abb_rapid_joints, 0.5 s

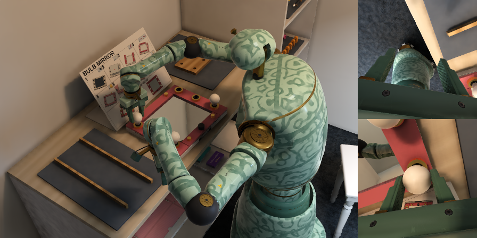R joints 117 1 -104 56 -105 102 -126, 630 -8 867, -1 1 -100, 55 84 1, 44. L joints 121 73 -87 127 146 -124 -52, 425 315 930, 1 0 -100, 49 -87 1, 72. Torso joints 173. Base. Camera 97 1177 2029, 21 -70 -68, -97 -24 -5
T_ROB_R: MoveAbsJ [116.5,1.5,-103.8,55.7,-105.1,101.5,-125.8], vmax, fine, tool0;
T_ROB_R: g_MoveTo 43.8;
T_ROB_L: MoveAbsJ [120.5,73.1,-86.8,127.3,146.0,-124.1,-52.0], vmax, fine, tool0;
T_ROB_L: g_MoveTo 72.0;
Set_torso [173.4];
Set_base [0.0,0.0,0.0];

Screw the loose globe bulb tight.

T_ROB_R: MoveAbsJ [114.2,1.1,-99.4,54.6,-111.3,105.5,-60.7], vmax, fine, tool0;
T_ROB_R: g_MoveTo 38.6;
T_ROB_L: MoveAbsJ [120.4,73.1,-86.8,127.1,145.9,-124.1,-52.1], vmax, fine, tool0;
Set_base [-0.1,0.0,0.0];
